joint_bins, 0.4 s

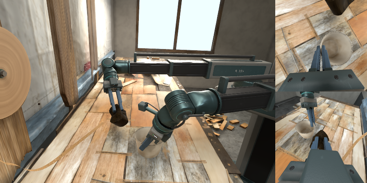R joints 40 168 177 56 -102 -100, 709 -463 141, 35 76 -54, 92 -40 3, 19. L joints -27 186 168 27 -76 -44, 723 -295 63, 1 -49 -87, -93 -33 18, 5. Torso joints 562. Camera 1085 32 467, -65 -66 -37, -72 69 4

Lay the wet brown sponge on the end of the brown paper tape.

132 151 151 100 144 126 48 128 128 128 128 128 128 0 128
